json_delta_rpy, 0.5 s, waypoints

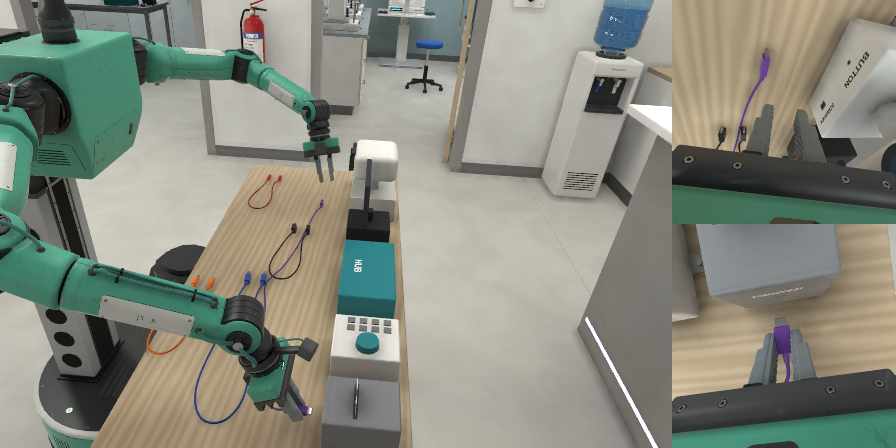R 692 -573 865, 41 0 -91, -1 -100 -1, 15. L 665 243 923, 21 -34 -92, 98 5 21, 23. Base. Camera 775 -1107 1573, -5 85 -52, 100 8 4

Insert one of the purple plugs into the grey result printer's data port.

{"right": {"position": {"x": 0.2, "y": 1.6, "z": -0.9}, "rotation": {"roll": 0.1, "pitch": 0.1, "yaw": 0.0}, "grip": 0.00}, "left": {"position": {"x": 0.5, "y": -0.8, "z": -0.7}, "rotation": {"roll": 0.1, "pitch": 0.0, "yaw": -0.2}}, "base": {"forward": -0.1, "left": 0.3, "turn_left": 0.0}}
